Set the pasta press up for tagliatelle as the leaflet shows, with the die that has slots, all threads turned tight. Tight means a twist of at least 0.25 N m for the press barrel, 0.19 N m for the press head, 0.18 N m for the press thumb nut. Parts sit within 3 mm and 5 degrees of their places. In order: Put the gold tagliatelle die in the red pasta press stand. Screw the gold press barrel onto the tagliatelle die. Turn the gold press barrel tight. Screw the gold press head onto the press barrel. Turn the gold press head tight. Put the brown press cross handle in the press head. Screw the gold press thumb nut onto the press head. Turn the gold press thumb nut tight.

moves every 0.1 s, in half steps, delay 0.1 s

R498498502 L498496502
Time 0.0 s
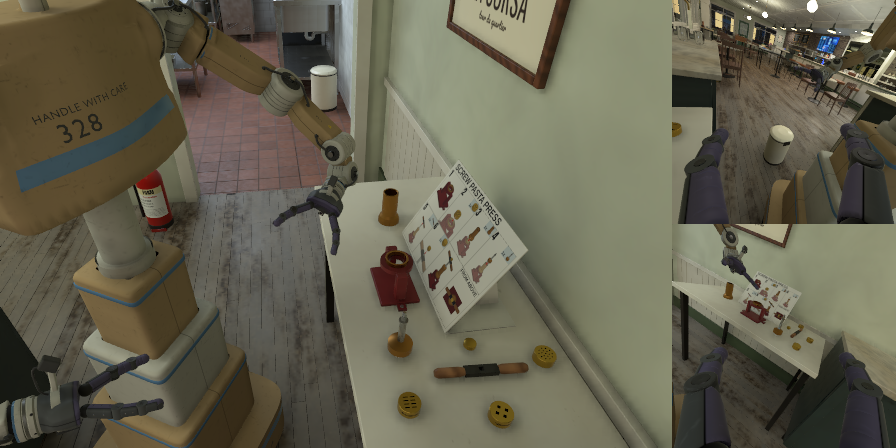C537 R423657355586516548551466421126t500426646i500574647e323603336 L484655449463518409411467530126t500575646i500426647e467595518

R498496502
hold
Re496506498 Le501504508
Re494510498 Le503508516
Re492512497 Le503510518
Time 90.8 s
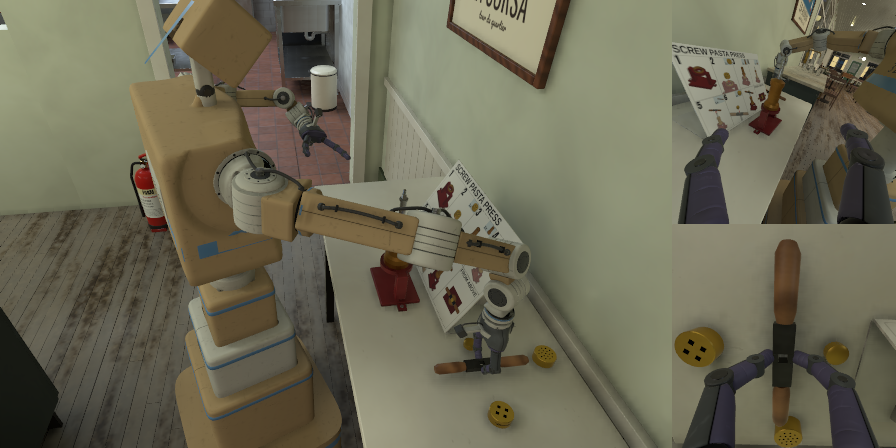C537 R585707401500600500485500599017t500482645i500516646e539610389 L495655549544518412418467453126t500575646i500426647e408629597

R455404521500468500500
R452406527500470502500
R450406531500470502500
R450410533500472502500
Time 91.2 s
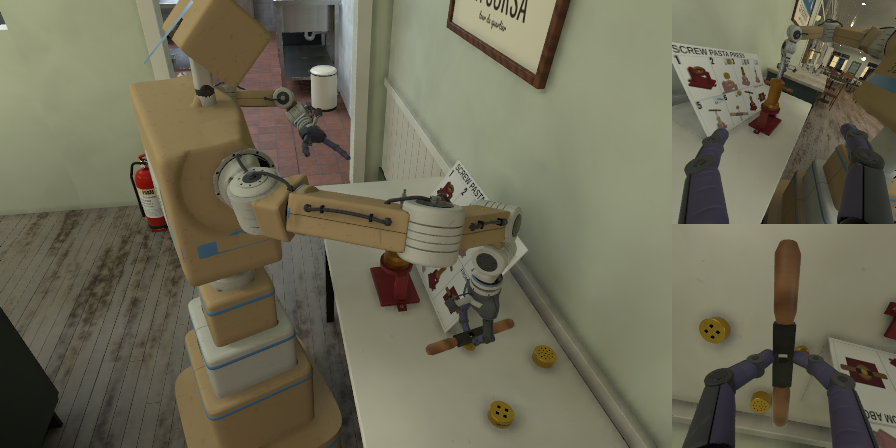C537 R575687406501600500463500593017t500482645i500516646e536596378 L495655549544518412418467453126t500575646i500426647e408629597

R450408537500472502500e490452495
R451412541500472502500e493442512
R453412545500472502500e493434522
R455412545500474504500e490432525
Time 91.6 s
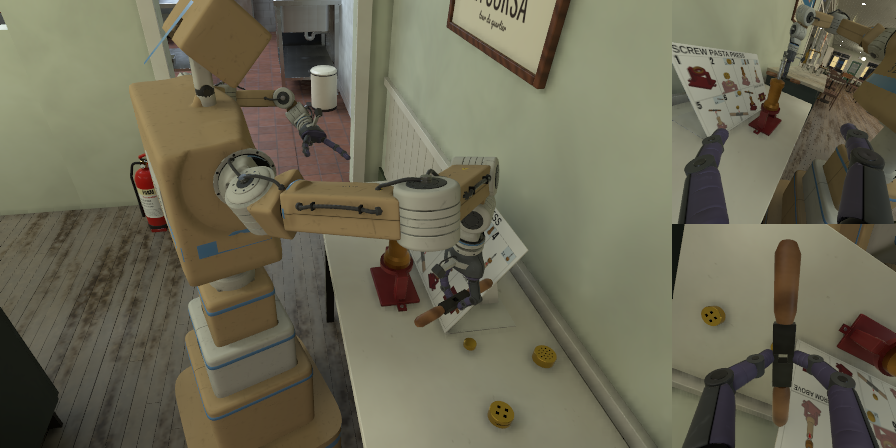C537 R565668415502600500444501583017t500482645i500516646e532585374 L495655549544518412418467453126t500575646i500426647e408629597

R455412549500472502500e488430531
R455414553500470502500e483428539
R456416557500470502500e483432545
R458418561500470502500e479430551
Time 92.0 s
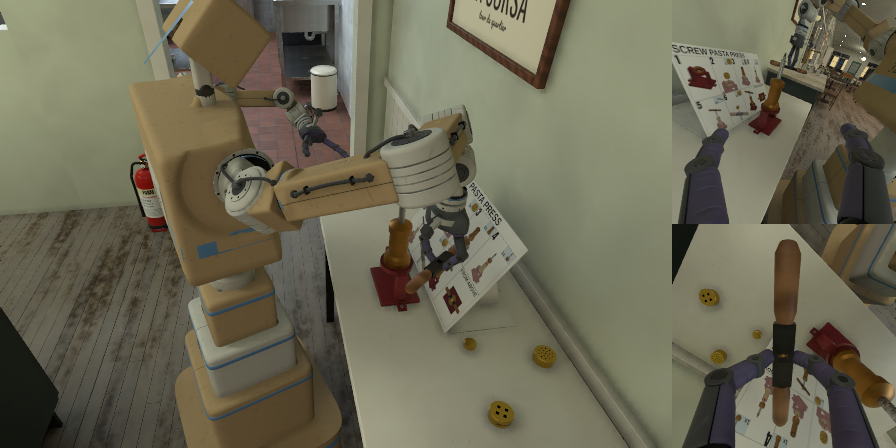C537 R556650426501600500427501568017t500482645i500516646e529570379 L495655549544518412418467453126t500575646i500426647e408629597

R460422566500468502500e478436557
R462426568500466502500e480448561
R465430576500464502500e473448570
R467438580500462502500e469448578
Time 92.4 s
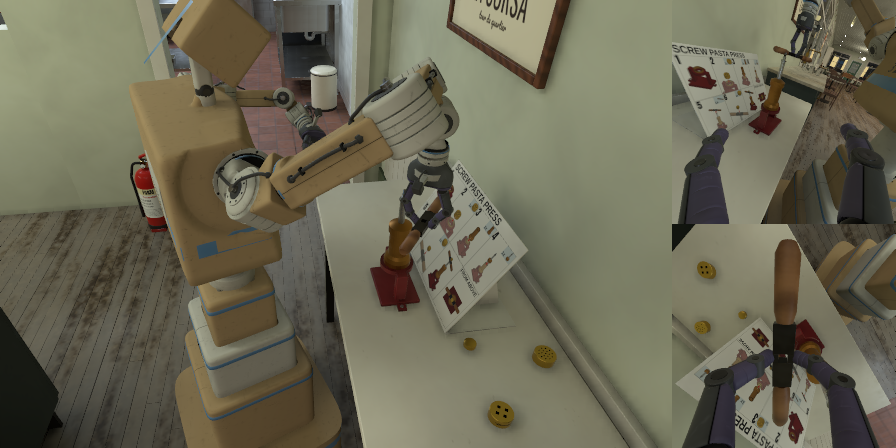C537 R548634441501600500412501548017t500482645i500516646e524557390 L495655549544518412418467453126t500575646i500426647e408629597

R472448586500460502500e473460582
R476460591502456500500e478476587
R484486593502450500500
R493510586502450500500
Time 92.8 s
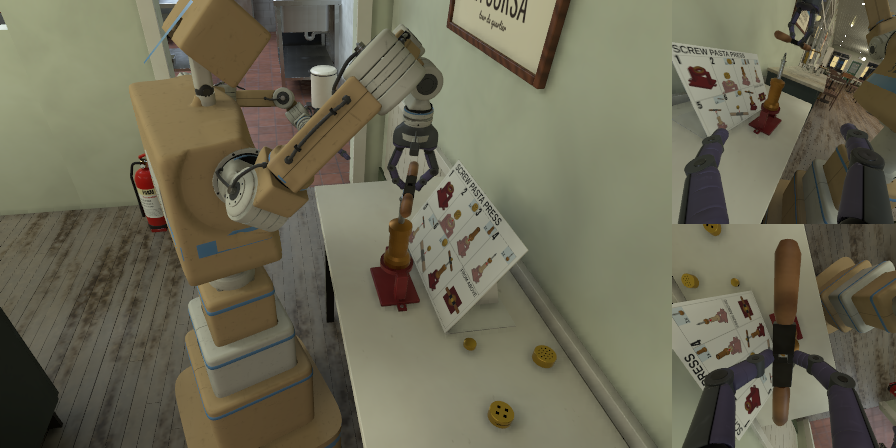C537 R543625460501600500402501517017t500482645i500516646e518547407 L495655549544518412418467453126t500575646i500426647e408629597

R498526558502458500500
R500532526502470500500
R502520506502484500500
hold
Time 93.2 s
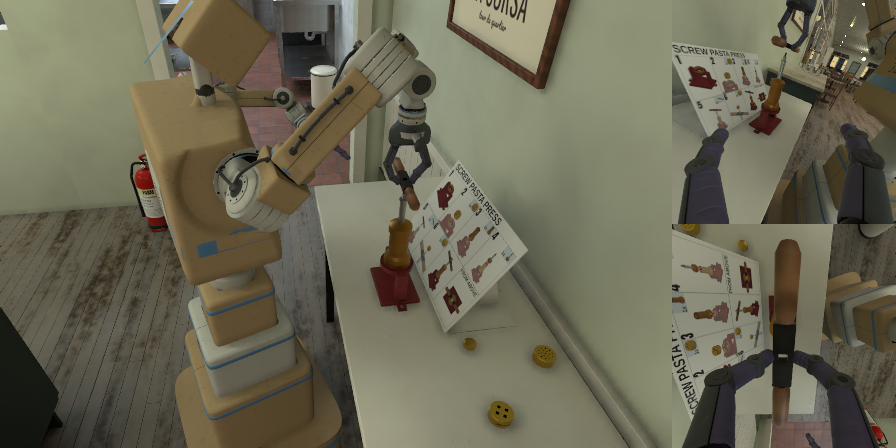C537 R542631472500600500401500489017t500482645i500516646e518550420 L495655549544518412418467453126t500575646i500426647e408629597

hold
hold
hold
R498498496
R498504496
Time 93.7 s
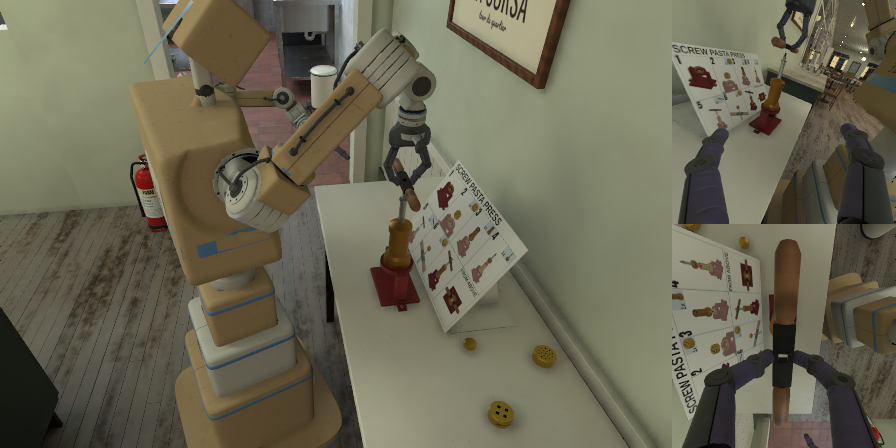C537 R542631472500600500401500489017t500482645i500516646e518550420 L495655549544518412418467453126t500575646i500426647e408629597

R500512496500498500500
R502518494
R500522496500498500500
R498522496
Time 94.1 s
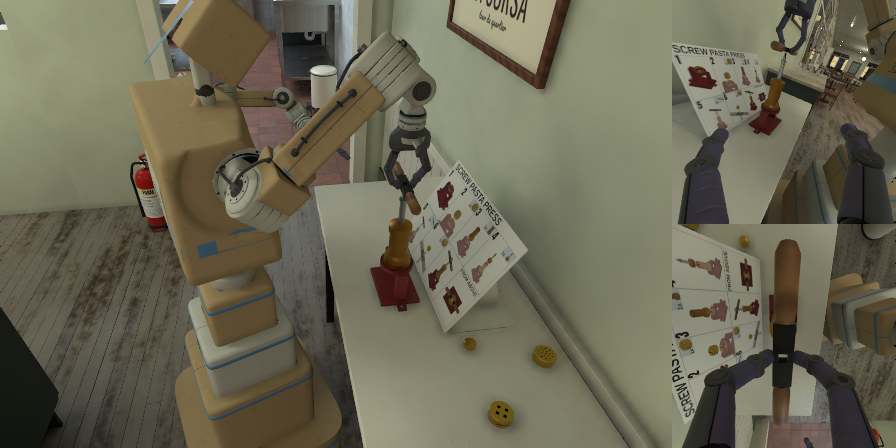C537 R543634472500600500401500488017t500482645i500516646e520552420 L495655549544518412418467453126t500575646i500426647e408629597

R498522496
R498518496
R498514496
R498508496
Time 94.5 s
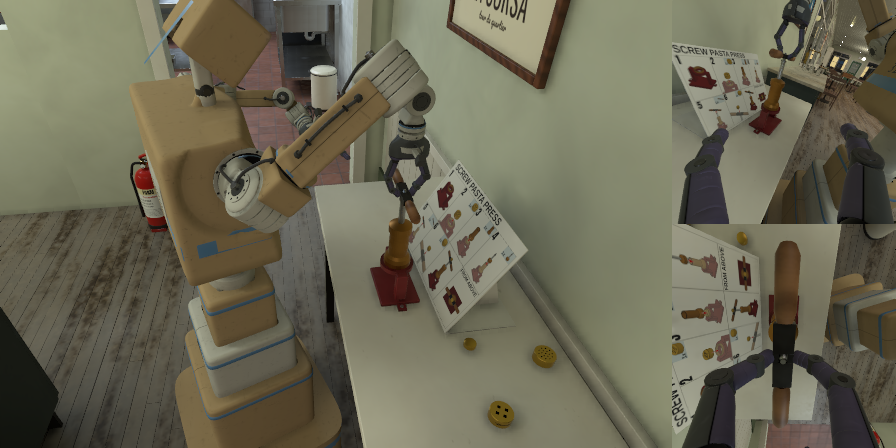C537 R543639472500600500401500487017t500482645i500516646e522554420 L495655549544518412418467453126t500575646i500426647e408629597

R498502496
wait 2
R498500496t500512496i500483493
Rt500499500i500499500
Rt500498500i500502500
Rt500496500i500504500
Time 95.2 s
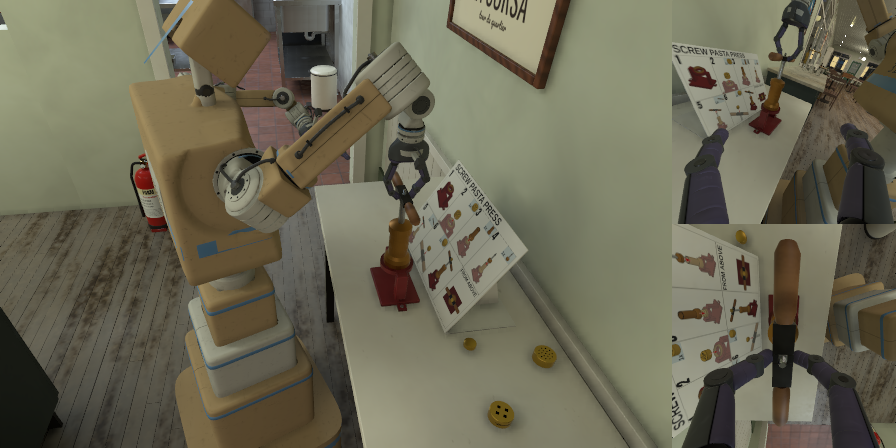C537 R543640472500600500401500487020t500480646i500517646e523555420 L495655549544518412418467453126t500575646i500426647e408629597

Rt500490500i500512500
Rt500487500i500515500
Rt500493500i500510500
hold
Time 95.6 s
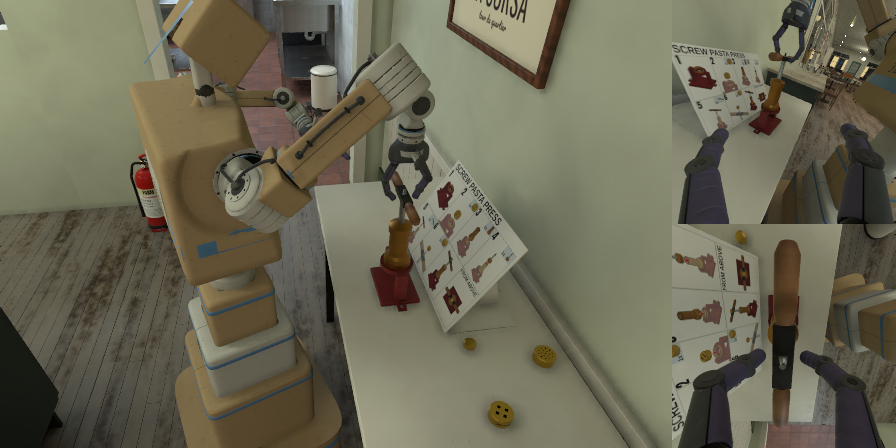C537 R543641471500600500401500487044t500469646i500529647e523555420 L495655549544518412418467453126t500575646i500426647e408629597

hold
hold
R498486498
R498462498
R507442486500502500500
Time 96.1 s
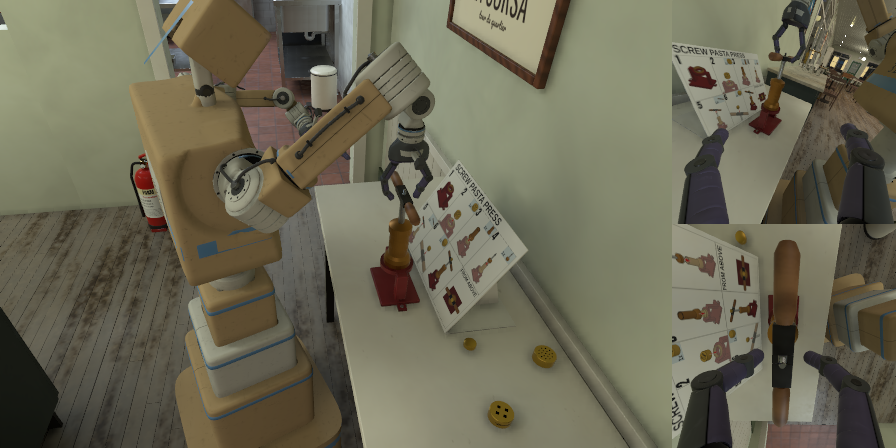C537 R543640472500600500401500487046t500469646i500531646e522555420 L495655549544518412418467453126t500575646i500426647e408629597

R520432469500508500500
R537440446500510500500
R553458427500510500500
R561484418500512500500
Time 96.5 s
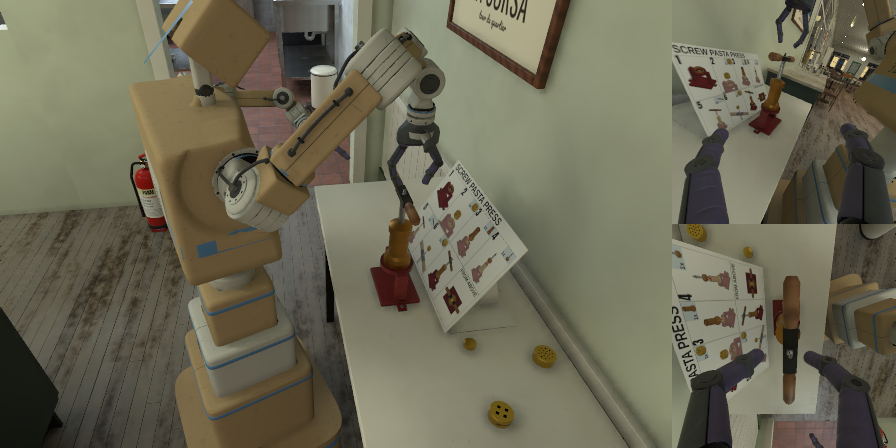C537 R548627465500600500400500492046t500469646i500531646e518549416 L495655549544518412418467453126t500575646i500426647e408629597

R563508416498512500500
R561530418498510498500
R557550423500508498500
R550564431500506500500
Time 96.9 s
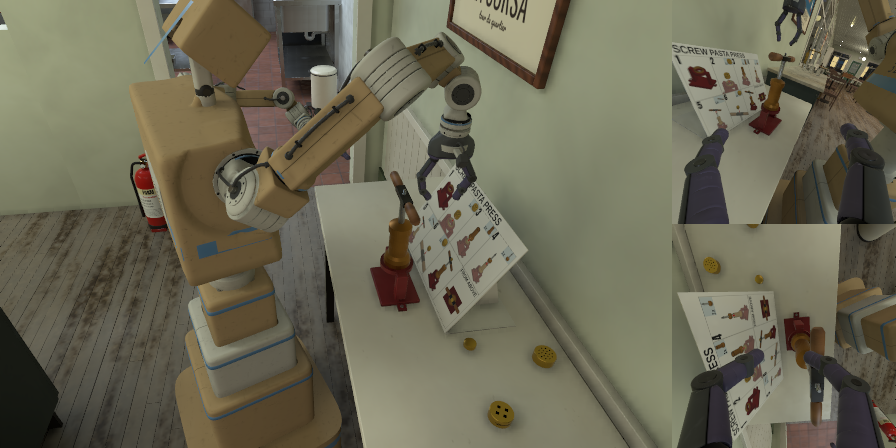C537 R562628448500600500400500500046t500469646i500531646e521551407 L495655549544518412418467453126t500575646i500426647e408629597

R546576439498508500500e542556471
R539582446498508498500e544566471
R535590450500506498500e540572470
R531594456500504498500e533568478
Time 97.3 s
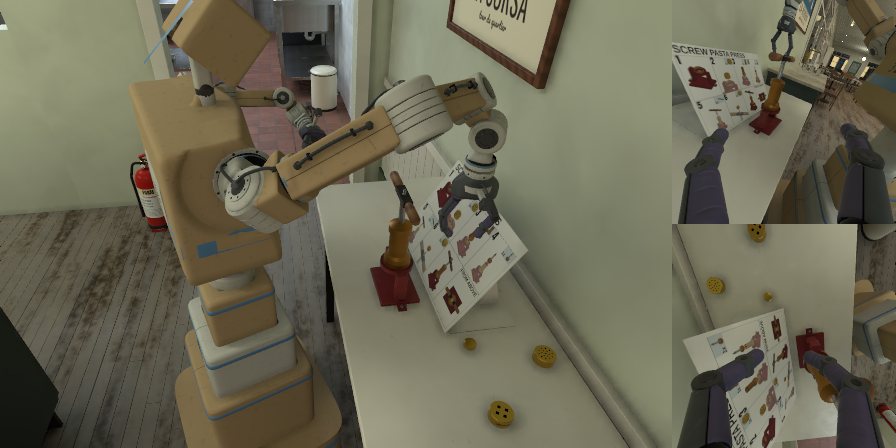C537 R572644434499600500400499506046t500469646i500531646e530562400 L495655549544518412418467453126t500575646i500426647e408629597

R526594464500504498500e531570486
R522598467500504498500e529576488
R520600469500504498500e525580492
R520602473500504498500e520582495
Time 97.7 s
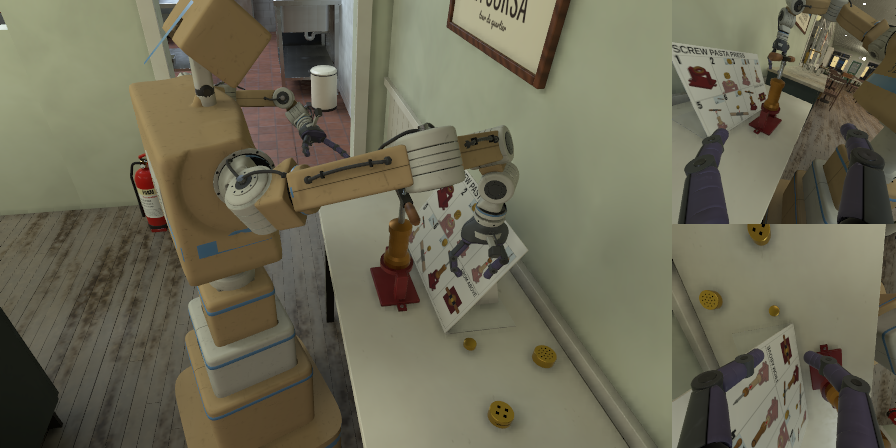C537 R579666426499600500400499509046t500469646i500531646e537578395 L495655549544518412418467452126t500575646i500426647e408629597

R517604477500506498500e518586505
R513600481e511580513
R511598483500504498500
R507582488
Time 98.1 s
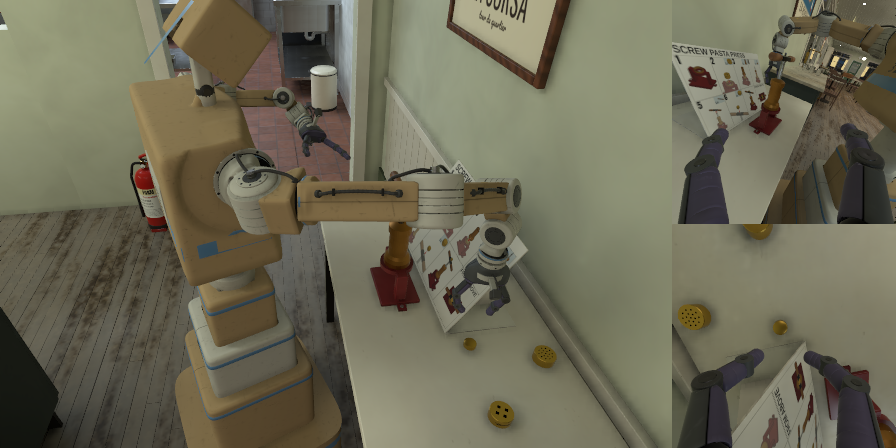C537 R583689420499600500401499512046t500469646i500531646e540596396 L495655549544518412418467452126t500575646i500426647e408629597

R502564494502504498500
R500538500
R498516500
R498500500500500498500
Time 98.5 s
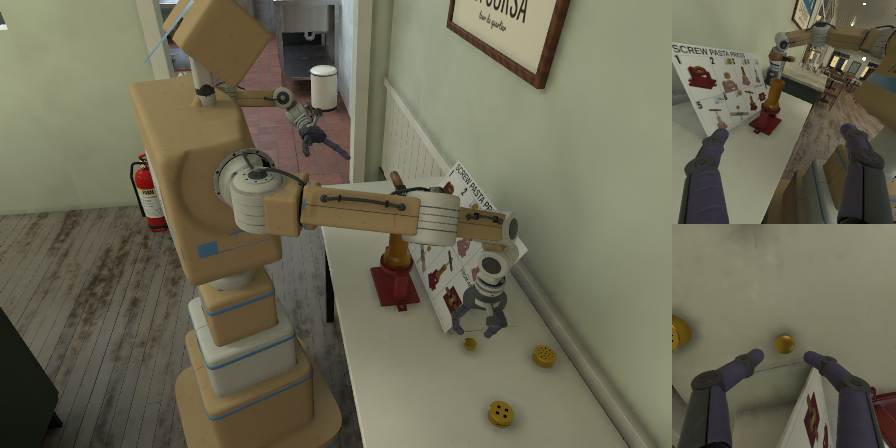C537 R584704419499600500401499515046t500469646i500531646e541606399 L495655549544518412418467453126t500575646i500426647e408629597

hold
hold
R496508500
R494520500
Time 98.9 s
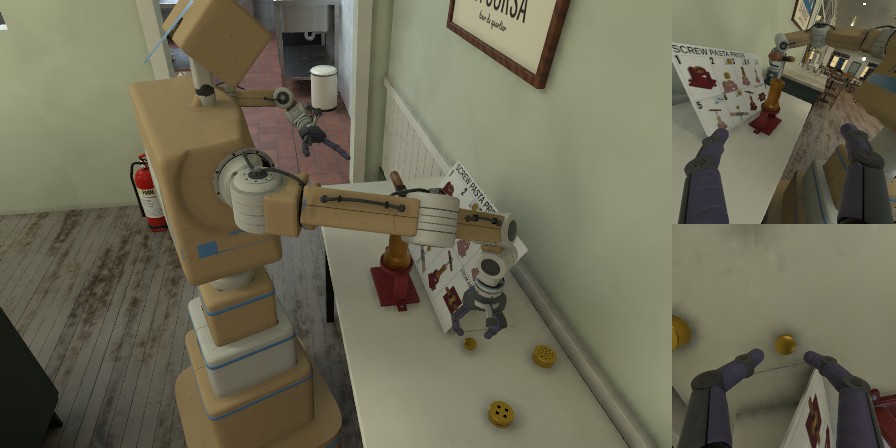C537 R585705419500600500401500515046t500469646i500531646e541606399 L495655549544518412418467453126t500575646i500426647e408629597

R496528502
R496530500
R496524500
R496518500
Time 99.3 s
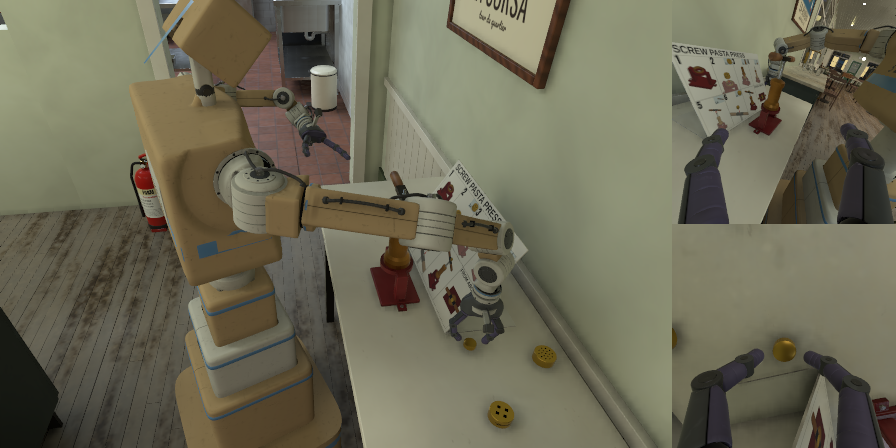C537 R584711419500600500401500515046t500469646i500531646e540611401 L495655549544518412418467453126t500575646i500426647e408629597

R498510498
hold
hold
hold
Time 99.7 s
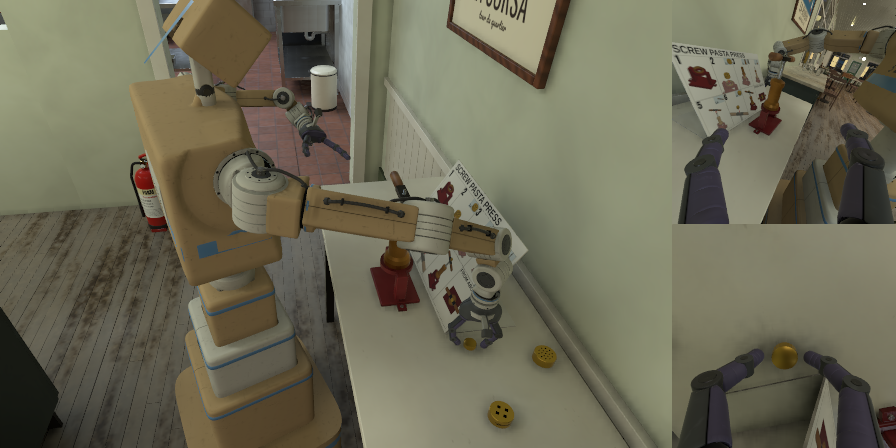C537 R584714419500600500401500515046t500469646i500531646e540613402 L495655549544518412418467453126t500575646i500426647e408629597

Rt500504500i500495500
hold
Rt500504500
Rt500504500i500495500
Rt500504500
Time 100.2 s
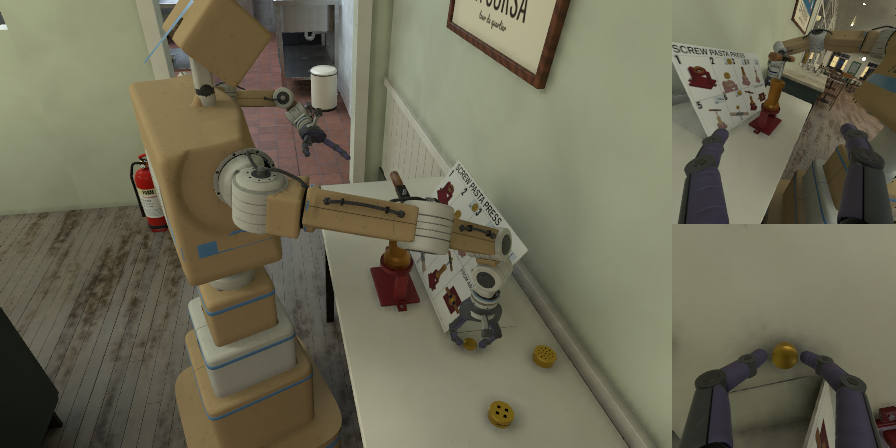C537 R584714419500600500401500515037t500473646i500526646e540613402 L495655549544518412418467453126t500575646i500426647e408629597

Rt500504500i500495500
Rt500504500i500496500
Rt500504500i500500501
Rt500501500i500501500
Rt500507498i500487496
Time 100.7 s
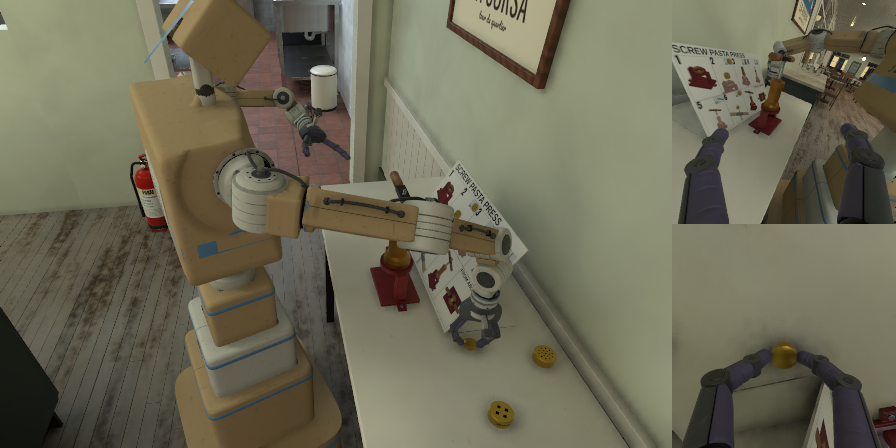C537 R584714419500600500401500515028t500478646i500523647e540613402 L495655549544518412418467453126t500575646i500426647e408629597

Rt500516494i500474489
Rt500523490i500466483
R496484500500496500500i500468485
R494462500500488500500t500523490i500468485
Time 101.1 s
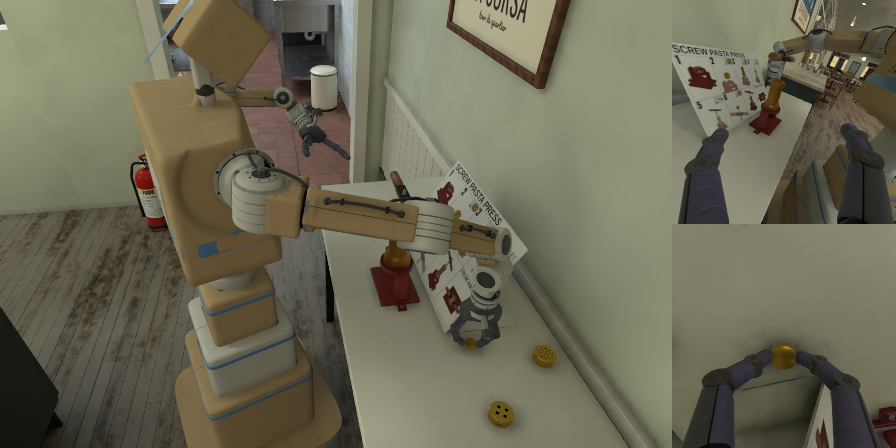C537 R584714419500600500401500515023t500480645i500519646e540613402 L495655549544518412418467453126t500575646i500426647e408629597

R488436499500476500500
R480414499500464500500
R474402502500458500500
R470394504500458500500
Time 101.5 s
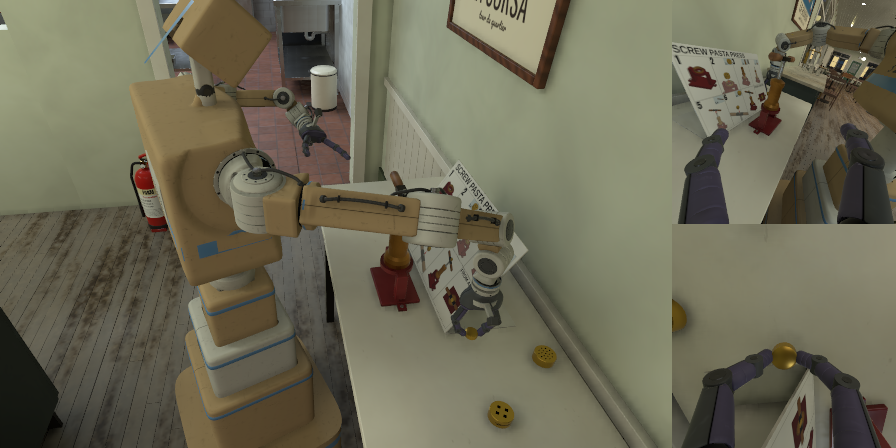C537 R582702419500600500400501498023t500480645i500520646e540603396 L495655549544518412418467453126t500575646i500426647e408629597

R468394506500460502500
R465396510500458502500
R463396512500456502500
R463402514498458502500
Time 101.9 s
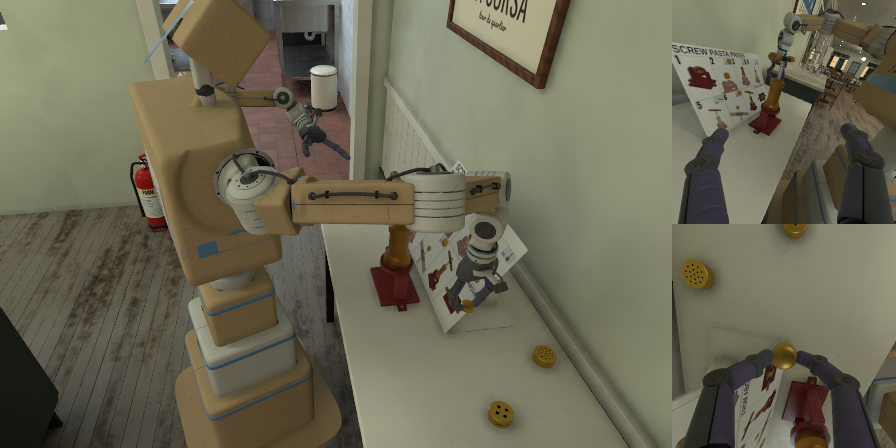C537 R576679421501600501406502466023t500480645i500520646e538588387 L495655549544518412418467453126t500575646i500426647e408629597

R461400518498456502500
R459400521500452502500e479436509
R454402527500448502500e473426516
R454406529498446502500e472428524
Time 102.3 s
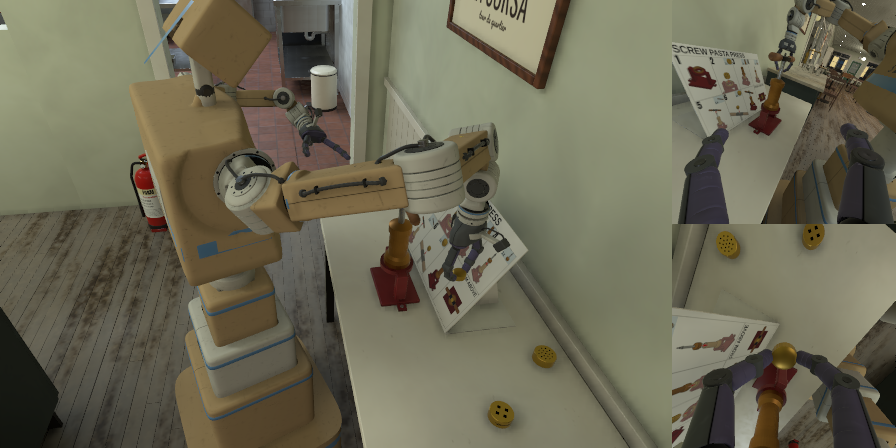C537 R568657425501600501423502436023t500480645i500520646e533574385 L495655549544518412418467453126t500575646i500426647e408629597

R452406537498440502500e468428530
R449412543500436502500e466430536
R449420549500430502500e467440542
R448428559500420502500e469448550
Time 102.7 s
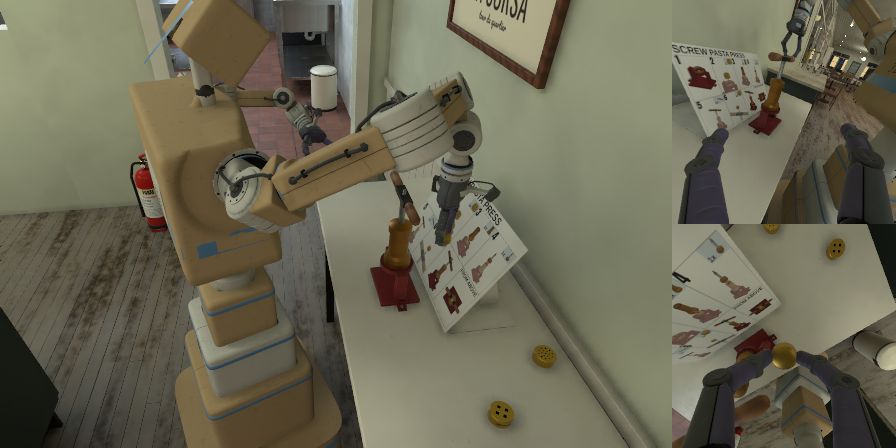C537 R558638433501600500458501409023t500480645i500520646e525559389 L495655549544518412418467453126t500575646i500426647e408629597

R449440571500412502500
R453452581500406502500
R460468586500404502500
R468486586500400502500
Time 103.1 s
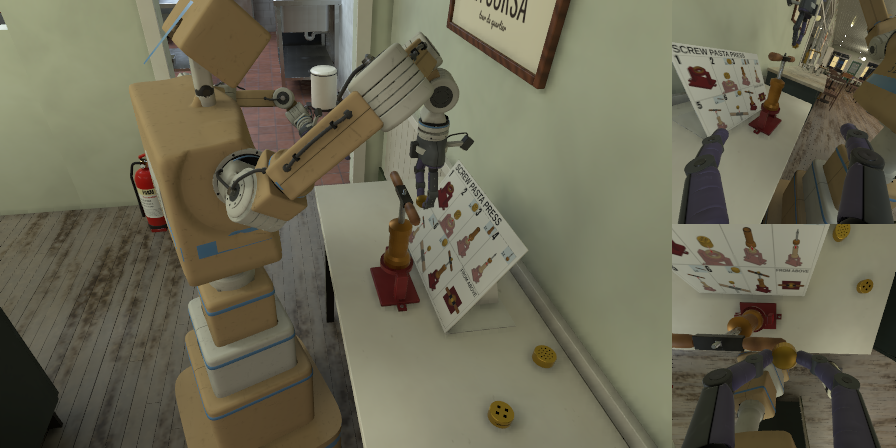C537 R548625448501600500522500402023t500480645i500520646e519549400 L495655549544518412418467453126t500575646i500426647e408629597

R479502583500402500500
R487514577502402500500
R494522556502416502500
R500526532502434500500
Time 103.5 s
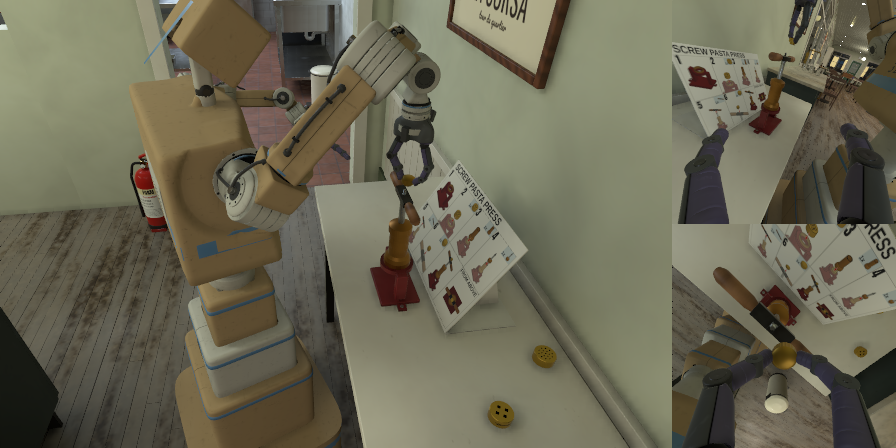C537 R543625467500600499583499444023t500480645i500520646e515547417 L495655549544518412418467453126t500575646i500426647e408629597

R501520512502458500500
R500510502502482500500
hold
hold
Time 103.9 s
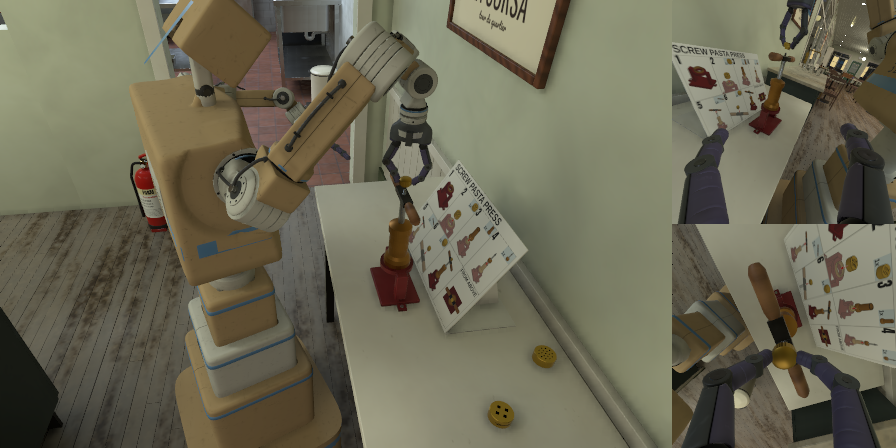C537 R543630472500600499597500475023t500480645i500520646e516548421 L495655549544518412418467453126t500575646i500426647e408629597

hold
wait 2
R500498494
hold
R500498494
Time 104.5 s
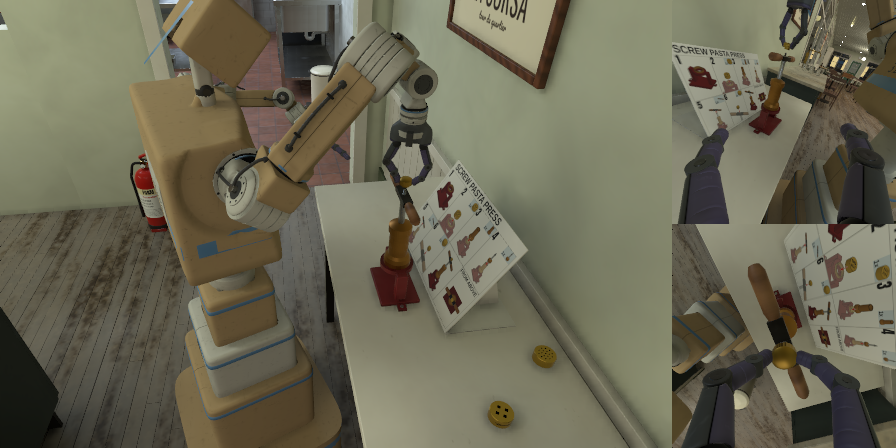C537 R543630472500600500597500474023t500480645i500520646e516548421 L495655549544518412418467453126t500575646i500426647e408629597

hold
hold
R496500498500482500500
R496504498500466500500
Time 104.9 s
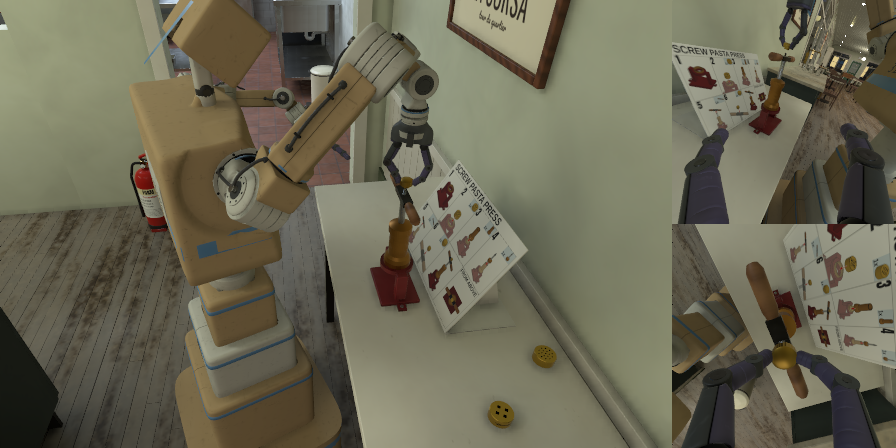C537 R544630471500600500597500474023t500480645i500520646e516548421 L495655549544518412418467453126t500575646i500426647e408629597

R496512498500472500500
R496516496502482500500
R498516496502490500500
R500514496
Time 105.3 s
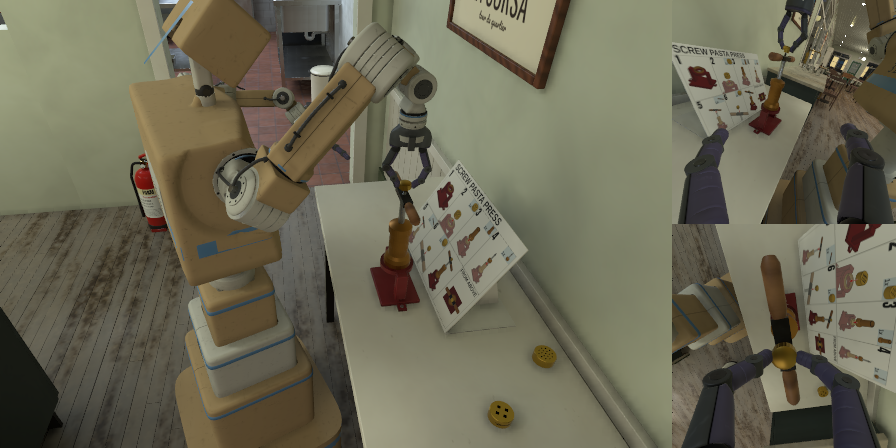C537 R543633472500600500600500494023t500480645i500520646e516548421 L495655549544518412418467453126t500575646i500426647e408629597

R498508498
hold
hold
R498502496500534500500
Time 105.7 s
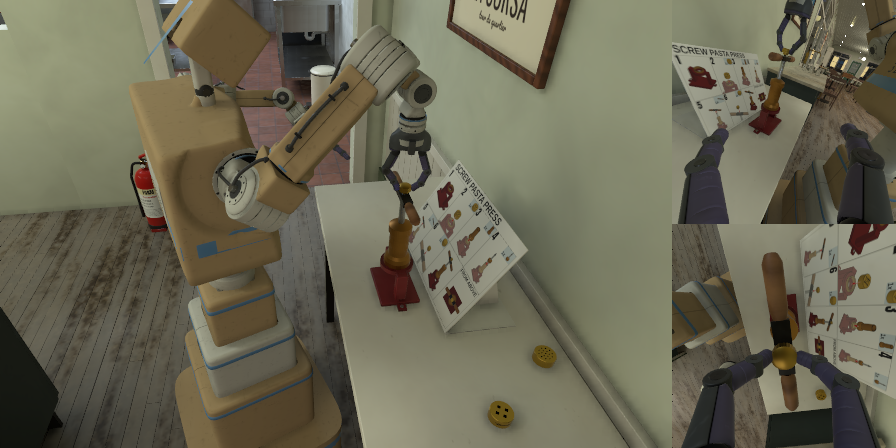C537 R543634472500600500600500496023t500480645i500520646e517549421 L495655549544518412418467453126t500575646i500426647e408629597

R498502496500568500500
R498502496500588500500
R498502496500600500500
R498504496500606502500
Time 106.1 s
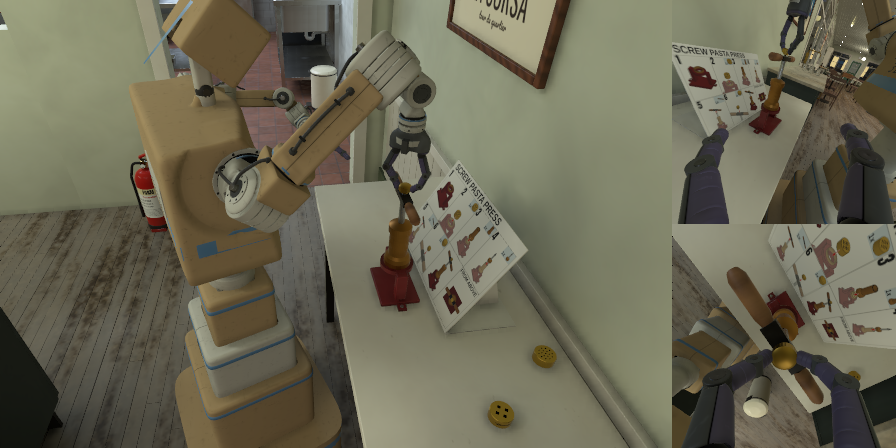C537 R543634472501600500585500447023t500480645i500520646e519551420 L495655549544518412418467453126t500575646i500426647e408629597

R498502496500608502500
R498502496500606500500
R498504496500606500500e510512505
R498502496500606500500
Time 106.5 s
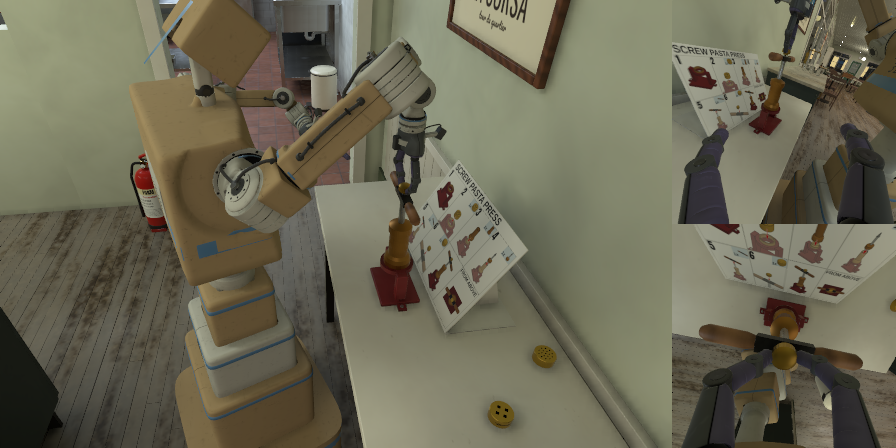C537 R543634472500600501521500402023t500480645i500520646e522555420 L495655549544518412418467453126t500575646i500426647e408629597

R498502496500606500500e502502506
R498504496500606502500
R498502496500606502500e500504506
R498502496500606500500
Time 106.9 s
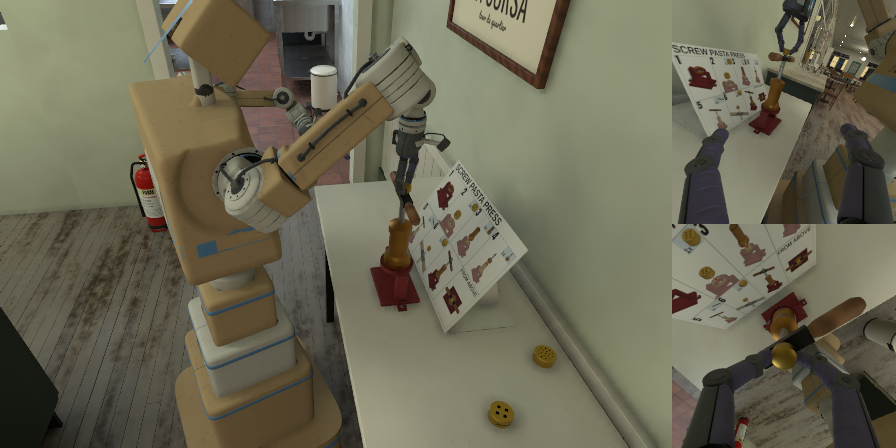C537 R543635472500600501445500417023t500480645i500520646e523555420 L495655549544518412418467453126t500575646i500426647e408629597

R496502496500606500500e500502506
R498502496500606502500e500500506
R498502496500606502500e500502506
R498502496500606500500
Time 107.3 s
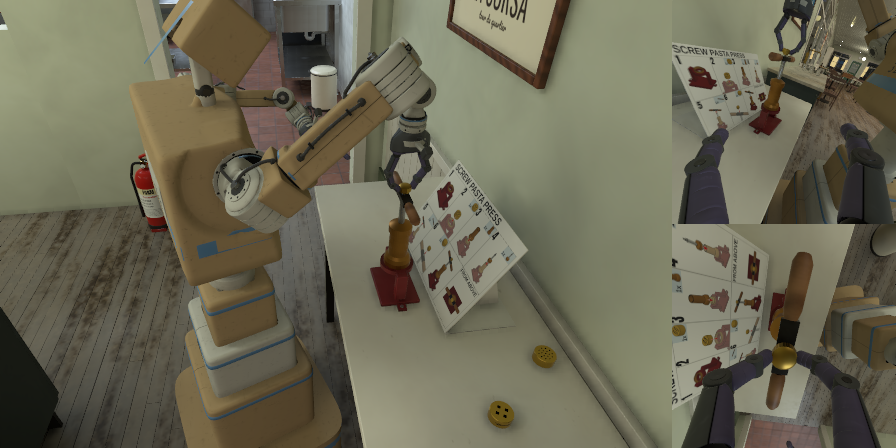C537 R543634472500600500402500482023t500480645i500520646e523555420 L495655549544518412418467453126t500575646i500426647e408629597

R498502496500606500500e504504506
R498504496500606500500e498498506
R498502496500608500500e500502506
R498502496500610502500e502504506
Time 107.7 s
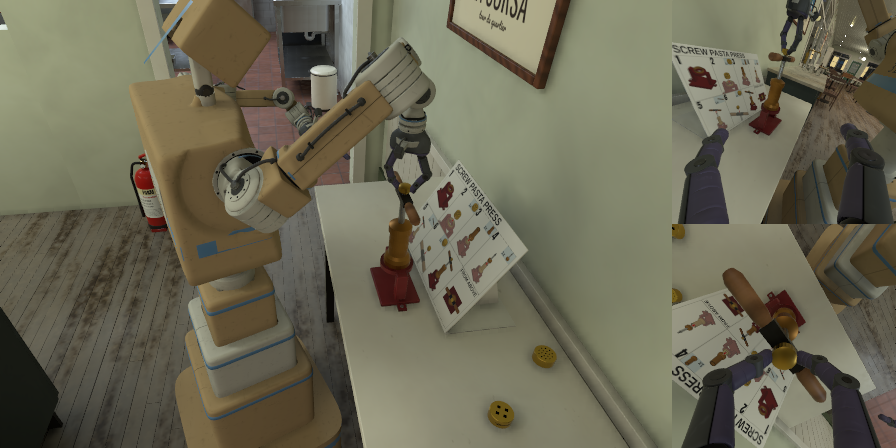C537 R543635472501600500419500558023t500480645i500520646e523555420 L495655549544518412418467453126t500575646i500426647e408629597

R498502496500606502500
R498500496500606500500e500500506
R498498496500608500500
R498498496500606500500e500502504
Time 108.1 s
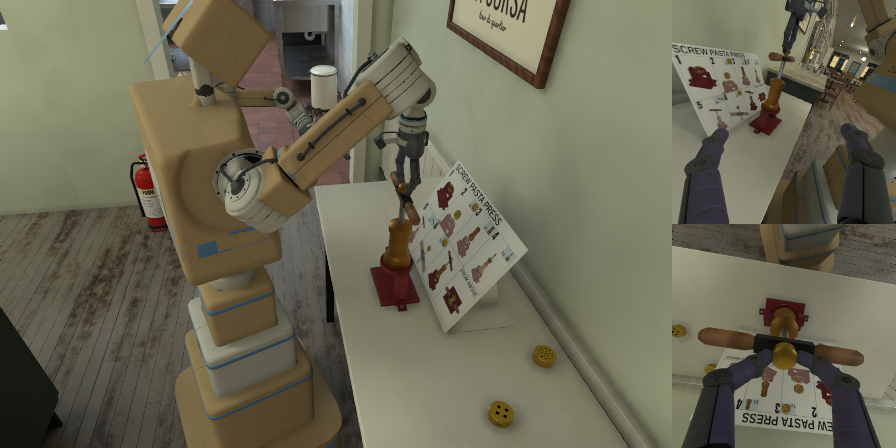C537 R543634472500600500485500599023t500480645i500520646e523555420 L495655549544518412418467453126t500575646i500426647e408629597

R498496496502608500500e498500504
R498496496500606500500e496498504
R498494496500604500500
R498494496500590500500e506506504
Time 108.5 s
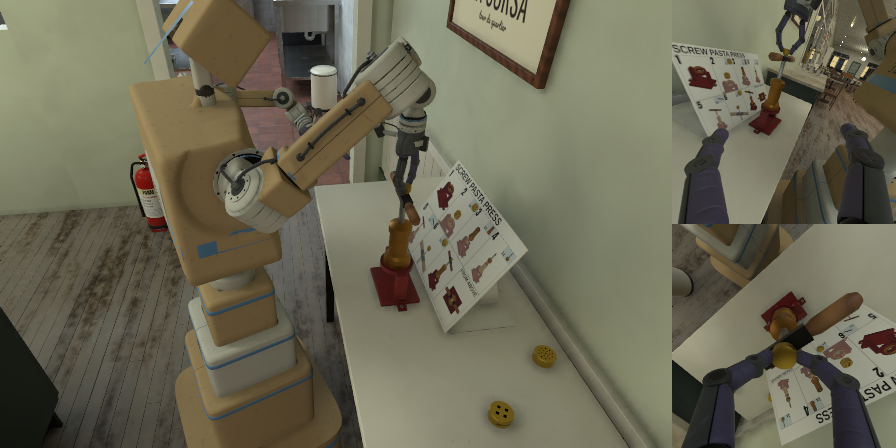C537 R543634472500600500560500580023t500480645i500520646e523555420 L495655549544518412418467453126t500575646i500426647e408629597

R498494496502572500500e498498502
R498494496502540500500
hold
hold
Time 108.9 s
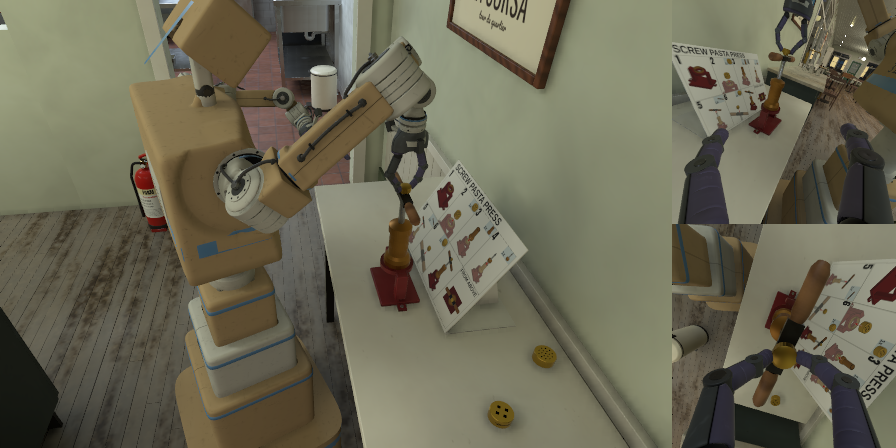C537 R543634472500600500588500547023t500480645i500520646e523555420 L495655549544518412418467453126t500575646i500426647e408629597

Rt500518493i500475490
R498494496500500500500t500506498i500491498
Rt500499500i500501500
Rt500497500i500503500
Rt500495499i500504499
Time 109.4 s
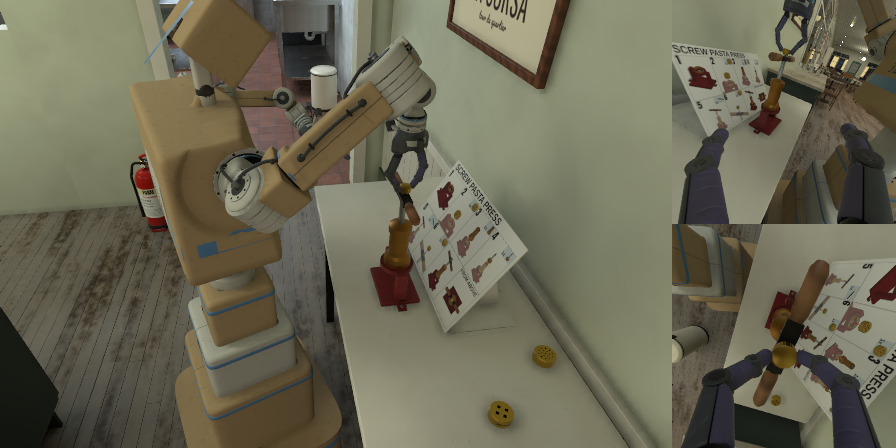C537 R543634472500600500588500547027t500478646i500522647e523555420 L495655549544518412418467453126t500575646i500426647e408629597

Rt500494500i500506499
Ri500504500
hold
R498498498500494500500
